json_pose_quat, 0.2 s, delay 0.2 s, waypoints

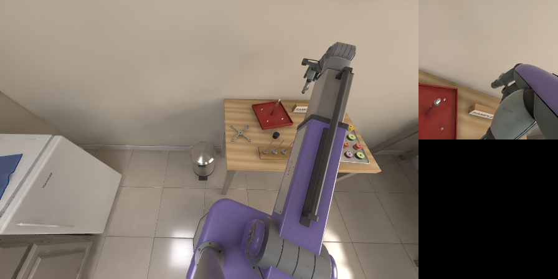R 773 -16 318, 0 0 -100, 100 0 0, 65, tips 15 -10 122, 16 103 119, 7 36 87, -8 32 78, -18 32 71. Base. Camera 20 195 810, 49 19 -85, 36 -93 0
{"arm": {"position": [0.773, -0.016, 0.318], "rotation": [0.000, -0.707, -0.707, 0.001], "gripper": 0.065, "thumb": [0.015, -0.010, 0.122], "index": [0.016, 0.103, 0.119], "middle": [0.007, 0.036, 0.087], "ring": [-0.008, 0.032, 0.078], "little": [-0.018, 0.032, 0.071]}, "base": [0.000, 0.000, 0.000]}

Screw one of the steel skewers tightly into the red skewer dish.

{"arm": {"position": [0.753, -0.029, 0.303], "gripper": 0.054, "thumb": [0.015, -0.001, 0.122], "index": [0.015, 0.095, 0.121], "middle": [0.007, 0.036, 0.086], "ring": [-0.009, 0.032, 0.078]}}
